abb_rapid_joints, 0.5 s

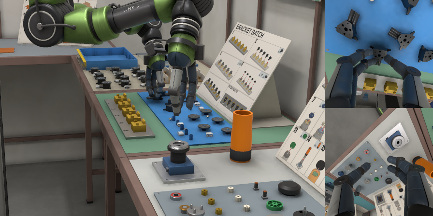R joints 29 -6 115 -42 -107 -99, 333 -441 993, 0 0 -100, 55 84 0, 38, tips 0 -28 145, 12 27 147, -12 27 147. L joints 15 -1 84 40 -88 80, 444 245 838, 0 0 -100, 15 -99 0, 19, tips 0 20 144, 12 -21 146, -12 -12 145. Torso joints 778. Base. Camera 13 -1514 1311, 24 93 -28, 97 -25 2
T_ROB_R: MoveAbsJ [29.0,-6.5,115.3,-42.0,-106.9,-99.1], vmax, fine, tool0;
T_ROB_R: g_MoveTo 38.0;
T_ROB_R: Set_thumb [0.0,-28.2,145.5];
T_ROB_R: Set_index [11.5,26.9,146.6];
T_ROB_R: Set_middle [-11.5,26.9,146.6];
T_ROB_L: MoveAbsJ [14.8,-1.2,83.7,39.5,-88.3,80.1], vmax, fine, tool0;
T_ROB_L: g_MoveTo 18.8;
T_ROB_L: Set_thumb [0.0,19.6,144.1];
T_ROB_L: Set_index [11.5,-20.5,146.4];
T_ROB_L: Set_middle [-11.5,-12.1,144.7];
Set_torso [777.5];
Set_base [0.0,0.0,0.0];

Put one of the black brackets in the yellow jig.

T_ROB_R: g_MoveTo 38.4;
T_ROB_R: Set_thumb [0.0,-28.4,145.5];
T_ROB_R: Set_index [11.5,27.3,146.7];
T_ROB_R: Set_middle [-11.5,27.3,146.7];
T_ROB_L: MoveAbsJ [18.7,-13.3,102.7,39.1,-99.4,77.3], vmax, fine, tool0;
T_ROB_L: g_MoveTo 3.8;
T_ROB_L: Set_thumb [0.0,9.5,141.1];
T_ROB_L: Set_index [11.5,-8.5,142.5];
T_ROB_L: Set_middle [-11.5,-7.3,143.0];
Set_base [0.1,0.1,0.0];
